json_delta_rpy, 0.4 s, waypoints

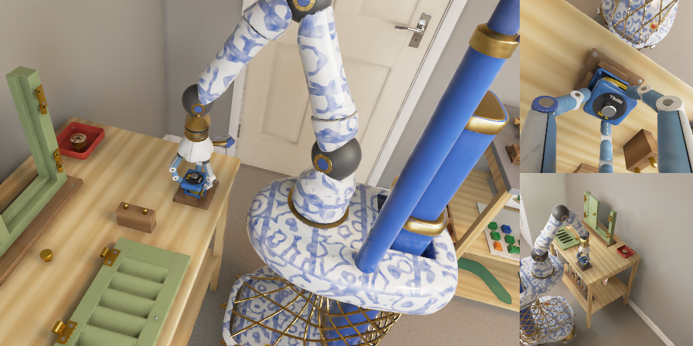R 398 -39 64, 1 -2 -100, 3 100 -2, 60, tips 0 -34 146, 35 20 146, -33 18 146. Base. Camera 192 709 823, 3 -73 -68, -97 -17 14

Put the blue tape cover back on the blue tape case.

{"arm": {"position": {"x": -6.6, "y": -7.3, "z": -11.6}, "rotation": {"roll": 0.0, "pitch": 0.0, "yaw": 0.5}, "grip": 0.32, "thumb": {"thumb_x": 0.0, "thumb_y": 5.4, "thumb_z": -1.3}, "index": {"index_x": -13.8, "index_y": -4.4, "index_z": -3.0}, "middle": {"middle_x": 14.1, "middle_y": -4.4, "middle_z": -3.2}}, "base": {"forward": 0.1, "left": -0.2, "turn_left": 0.0}}
